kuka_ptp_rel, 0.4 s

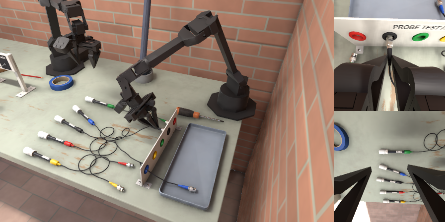R joints 58 20 66 0 98 56, 291 -94 206, -5 -7 -100, -4 100 -6, 66. L joints 49 29 88 -24 90 -39, 374 239 58, 3 58 -82, 100 -6 0, 7. Camera 935 519 628, -72 -30 -62, -38 92 0

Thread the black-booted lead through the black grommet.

L: PTP_REL {A1 -1.69, A2 -2.35, A3 4.06, A4 -0.82, A5 -2.11, A6 -0.51}
L: GRIP(2.2)
